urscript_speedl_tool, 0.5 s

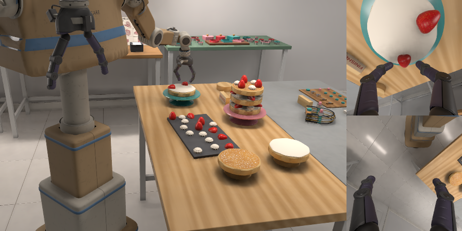R -204 222 723, 0 100 0, 60 0 80, 126, tips 0 -74 146, 0 74 147. L 82 554 1787, 6 98 17, -94 0 35, 51, tips 0 34 147, 0 -33 147. Base. Camera 1522, 1 40 92, 100 -3 0

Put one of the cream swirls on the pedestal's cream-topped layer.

speedl(in_tool([-0.001, 0.000, 0.000, 0.00, 0.00, 0.00]), a=5) # right
rq_move(0) # right
set_thumb([0.000, 0.000, 0.000]) # right
set_index([0.000, 0.000, 0.000]) # right
speedl(in_tool([0.125, -0.111, -0.099, 0.11, 0.07, -0.54]), a=5) # left
rq_move(153) # left
set_thumb([0.000, 0.000, 0.000]) # left
set_index([0.000, 0.000, 0.000]) # left
set_base([0.000, 0.000, 0.000])
